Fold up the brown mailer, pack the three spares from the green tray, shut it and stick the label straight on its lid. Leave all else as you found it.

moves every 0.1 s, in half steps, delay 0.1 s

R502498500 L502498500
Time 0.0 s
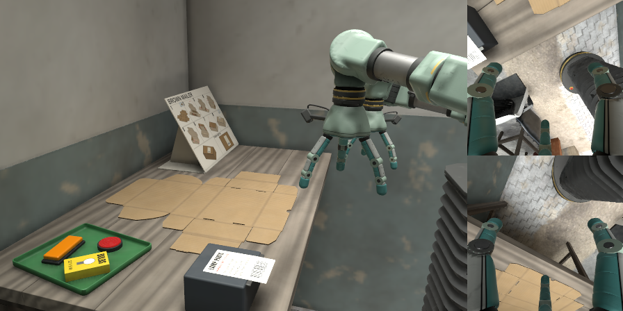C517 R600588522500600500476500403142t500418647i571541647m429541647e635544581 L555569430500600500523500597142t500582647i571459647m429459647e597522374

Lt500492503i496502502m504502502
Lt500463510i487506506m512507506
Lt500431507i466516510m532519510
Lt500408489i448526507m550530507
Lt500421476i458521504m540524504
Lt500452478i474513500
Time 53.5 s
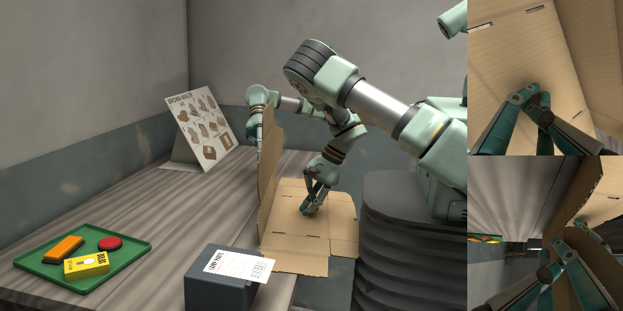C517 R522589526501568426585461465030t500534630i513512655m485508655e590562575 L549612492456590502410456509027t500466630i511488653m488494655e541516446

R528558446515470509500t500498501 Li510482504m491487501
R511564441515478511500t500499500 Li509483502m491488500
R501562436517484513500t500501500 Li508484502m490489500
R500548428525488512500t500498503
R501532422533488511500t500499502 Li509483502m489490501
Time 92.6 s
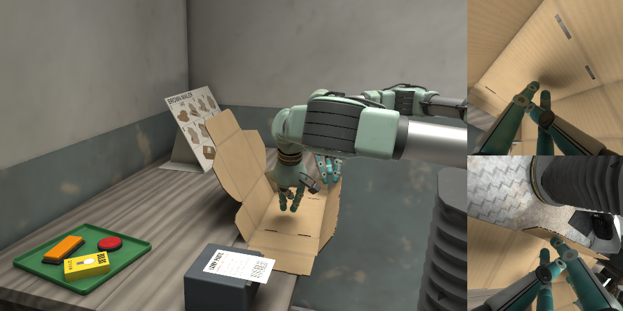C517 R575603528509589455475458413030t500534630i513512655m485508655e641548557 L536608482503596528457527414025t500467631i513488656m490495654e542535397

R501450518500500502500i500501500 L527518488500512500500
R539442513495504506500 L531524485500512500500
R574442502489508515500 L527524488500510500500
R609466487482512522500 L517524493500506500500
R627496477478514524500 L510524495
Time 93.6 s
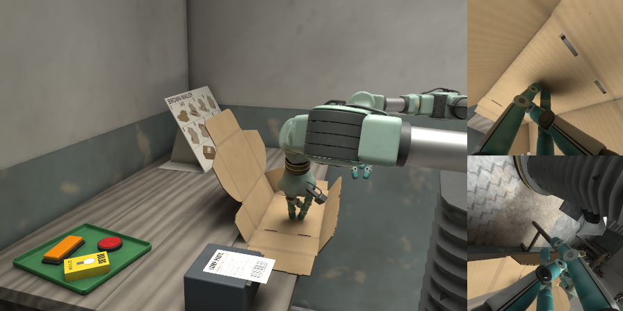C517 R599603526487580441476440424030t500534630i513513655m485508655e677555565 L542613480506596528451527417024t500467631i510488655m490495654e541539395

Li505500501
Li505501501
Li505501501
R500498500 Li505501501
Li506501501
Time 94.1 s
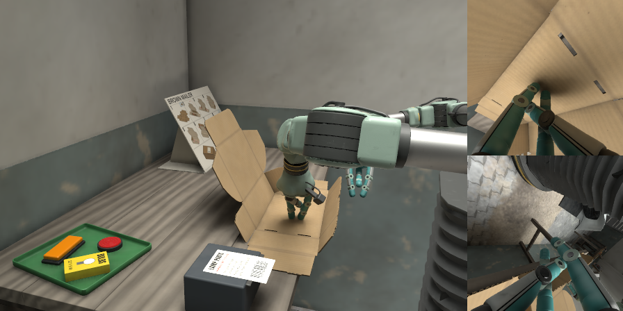C517 R598615525483577438476436427030t500534630i513513655m485508655e677561564 L542613480507596529451528418025t500467631i511487655m490495654e541539395

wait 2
R496498502 Li507501501
hold
Li506502501
Li507502502
hold
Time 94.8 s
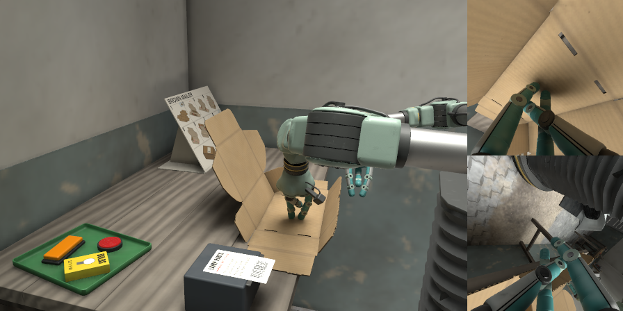C517 R597615526483577438476436427030t500534630i513513655m485508655e677561564 L542613480507596529451528418025t500467630i512487655m490495654e541539395

hold
R475492512
R450486526502500500500 Li508501501
R429480538504498500500 Li507502501
R423478541
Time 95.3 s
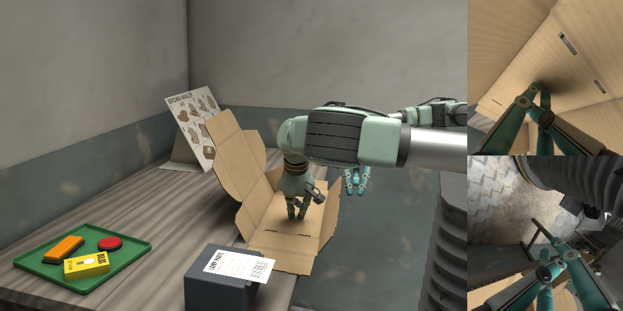C517 R595614528483577439476436427030t500534630i513513655m485508655e674561564 L541613480507596529451528418024t500467630i511488655m490495654e541539395

R422476533504498498500 Li508502501
R422472523504500498500
R420468509 Li508502501
R421464497504500500500
R422468478506498498500m498501500
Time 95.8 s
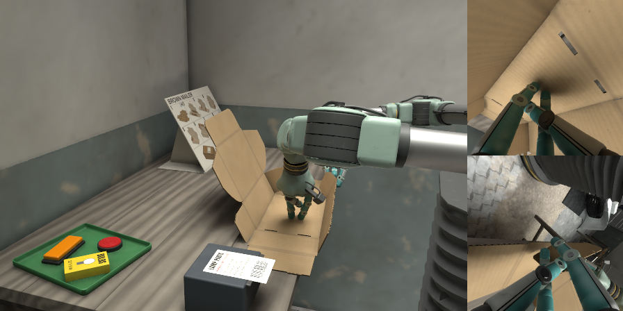C517 R579609534485579440476438425029t500534630i513513655m486507655e658559562 L541613480507596529451528418025t500467630i512488655m490495654e541539395

R427472462509498493500 Li507503501
R437480443513496487500m499501500
R450484430516496481500 Li506503501
R469490418518494474500
R487496413520494470500t500501499
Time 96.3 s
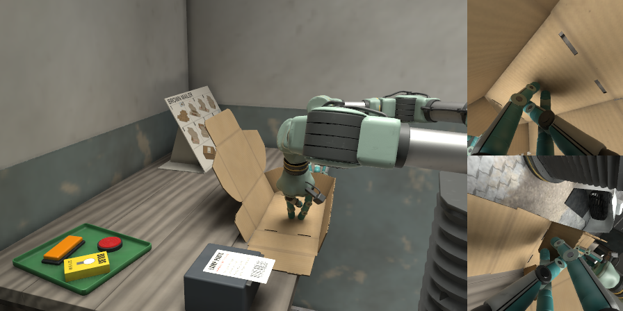C517 R565604527490583445475445421030t500533630i513513655m484508655e641555557 L542613480507596529451528418025t500467630i512488655m490495654e541539395

R505506413516494473500i498500500 Li506504501
R517514420512494477500
R520516446507496485500i499501500 Li506504502
R514510471i502503501
R505504492i504504501 Li507504502
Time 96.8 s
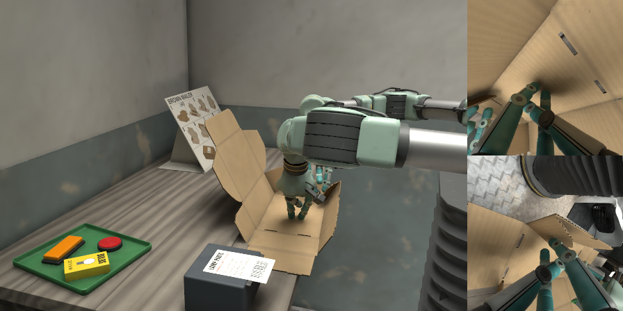C517 R566606511508589454469458414028t500534629i510510654m484508655e630552551 L541613480507596529451528418025t500467630i512488655m490495654e541539395

Li510502502
Ri505503501 Li511502502
L502530498496500504500
Ri503501501 Li510503501
Li512501502
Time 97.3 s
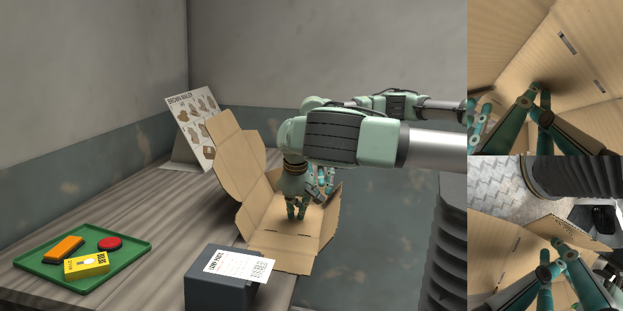C517 R566606510509589454469459414031t500534629i512513655m484508655e630552551 L541613480507596529451528418025t500467630i512488656m490495654e541539395

R502500500 Li511502501
Ri502500501 Li510503501
hold
hold
Ri503500501 Li508504501
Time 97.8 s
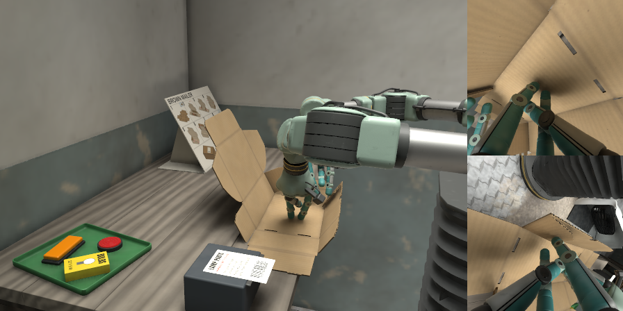C517 R567606510509589454469459414032t500534629i514514656m484508655e630552551 L541613480507596529450528418025t500467630i513487655m490495654e541539395

R498498504i501499500 Li508505501
R490490521498500504500i502499500
R483484540497502508500 Li507505501
R481482558493504517500i502500500
R488488567488506521500i504501501
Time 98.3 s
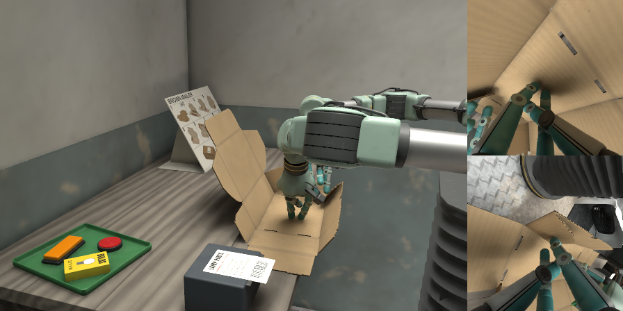C517 R565605512507588454470458415029t500534629i511511655m484508655e630552551 L541613480507596529450528418025t500467630i512487655m490495654e541539395

R500494572486508525500i505503501
R512496571484506525500i505503501
R526494568486500525500 Li507506502
R533490557488492529500i502502500
R531494540493476541500i502502500 Li508505502
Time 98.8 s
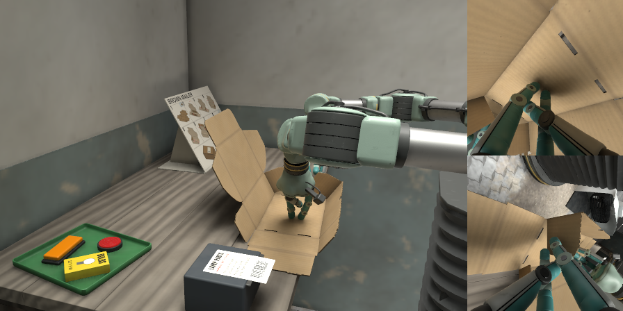C517 R565603526491584446475445420029t500534629i512511655m484508655e640554556 L542613480507596529450528418025t500467630i512488655m490495654e541539395

R526500520499462554500i503503501 Li510504502
R523506508503452564500i504503501 Li508505501
R522510504506450568500 Li511504501
R524512504508450570500i504502501 Li508506501
R526514504510452571500i501501500 Li508505501
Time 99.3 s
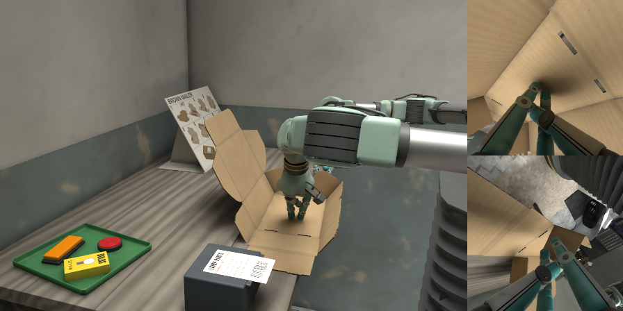C517 R570604531476577440516442420031t500534629i513513656m484508655e654559561 L541613480507596529450528418024t500467630i511488655m490495654e541539395

R528514504514454571500 Li510504501
R528516504516456571500i498499499 Li508505501
R528516502518456571500 Li512503501
R528516500518458573500
R528516500520460573500 Li513502501
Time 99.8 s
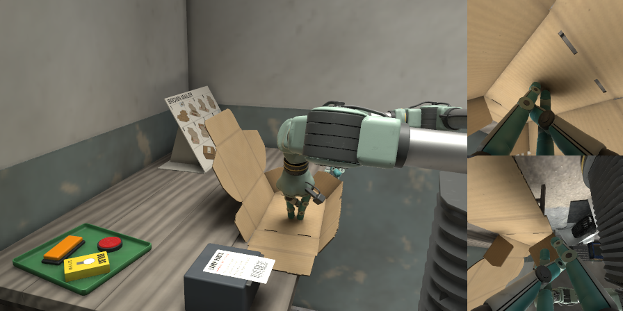C517 R576607532461567437564470429031t500534629i513513655m484508655e669565563 L541613480506596529450528418024t500467630i511489655m490495654e541539395

R530516498522462574500
R528514498526464574500 Li514502501
R528514496528466574500e556522493 Li514502501
R526514496530468574500e550516494 Li514502501
R526514494530470574500e549522490 Li515501501
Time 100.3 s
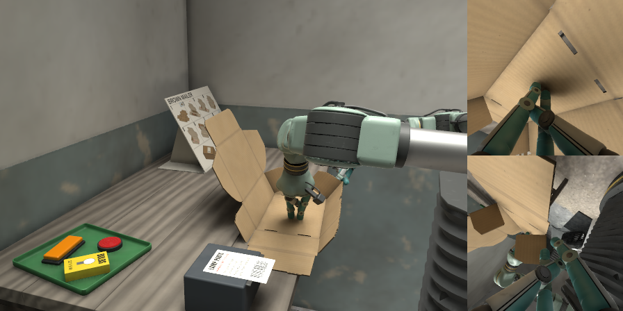C517 R581609532447553434584521449030t500534629i513512655m484508655e682571562 L541613480506596529450528418024t500467630i511489655m490495654e541539395

R524514494532472576500e547526488 Li515501501
R523516492534476575500 Li515501500
R520518494536478575500 Li516501500
R516520497536480575500
R510524499538482575500 Li516501500
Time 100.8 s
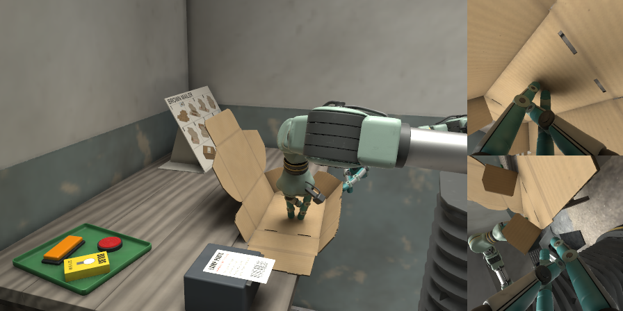C517 R586612530436537433567570475030t500534629i513512655m484508655e692576559 L541613480506596529450528418025t500467630i513488655m490495654e541539395

R506528500538484575500 Li513502502
R504530502540488575500
R500532502542490575500
R496536504542492575500 Li512503504
R493536507540496569500 Li511503504
